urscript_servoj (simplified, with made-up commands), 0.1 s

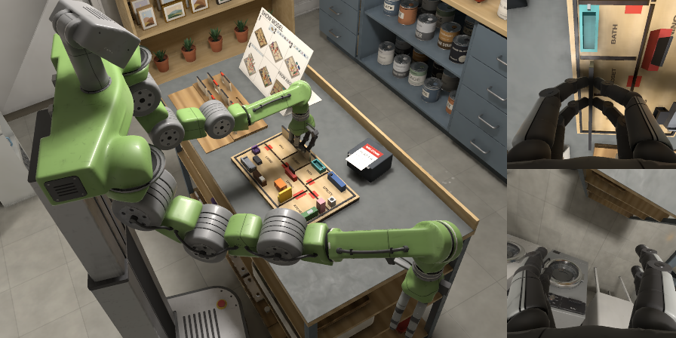R joints 26 52 36 20 127 138 61, 623 -466 298, 0 0 -100, 76 64 0, 126, tips 18 -74 147, 18 74 147, -18 74 147, -18 -74 147. L joints 15 14 48 29 35 -108 38, 585 329 69, 3 0 -100, -95 -32 -3, 3, tips 18 8 147, 18 -10 147, -18 -10 147, -18 8 147. Torso joints 798. Base. Camera 244 -926 1353, 8 68 -73, 97 -21 -10
right: servoj([0.4618, 0.9057, 0.6296, 0.3538, 2.2247, 2.4158, 1.0598])
right: rq_move(0)
right: set_thumb([0.018, -0.074, 0.147])
right: set_index([0.018, 0.074, 0.147])
right: set_middle([-0.018, 0.074, 0.147])
right: set_ring([-0.018, -0.074, 0.147])
left: servoj([0.2627, 0.2495, 0.8340, 0.4981, 0.6155, -1.8850, 0.6643])
left: rq_move(249)
left: set_thumb([0.018, 0.008, 0.147])
left: set_index([0.018, -0.010, 0.147])
left: set_middle([-0.018, -0.010, 0.147])
left: set_ring([-0.018, 0.008, 0.147])
set_torso([0.798])
set_base([0.000, 0.000, 0.0000])

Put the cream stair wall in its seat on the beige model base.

right: servoj([0.4616, 0.9068, 0.6287, 0.3534, 2.2247, 2.4158, 1.0601])
left: servoj([0.2639, 0.2482, 0.8324, 0.4976, 0.6156, -1.8829, 0.6620])
left: rq_move(245)
left: set_thumb([0.018, 0.009, 0.147])
left: set_index([0.018, -0.012, 0.146])
left: set_middle([-0.018, -0.012, 0.146])
left: set_ring([-0.018, 0.010, 0.146])
set_base([0.000, 0.000, -0.0003])
